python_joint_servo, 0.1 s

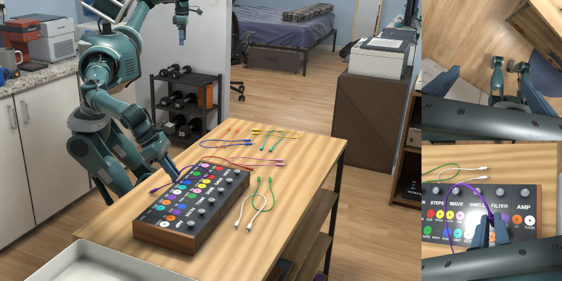R joints 86 83 -79 32 -72 69 133, 400 -792 975, 56 -7 -83, -13 -99 -1, 11. L joints -20 126 52 115 -48 97 -130, 331 251 1153, 0 0 -100, 0 -100 0, 110. Torso joints 357. Base. Camera 546 -1992 1621, -3 91 -41, 100 4 1
right.servo_j([1.507, 1.442, -1.381, 0.564, -1.255, 1.209, 2.325])
right.gripper.move(0.011)
left.servo_j([-0.350, 2.206, 0.907, 2.003, -0.834, 1.686, -2.267])
left.gripper.move(0.110)
torso.move(0.357)
base.move(0.000, 0.000, 0.000)

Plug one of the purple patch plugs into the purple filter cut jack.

right.servo_j([1.415, 1.482, -1.385, 0.610, -1.167, 0.937, 2.492])
right.gripper.move(0.000)
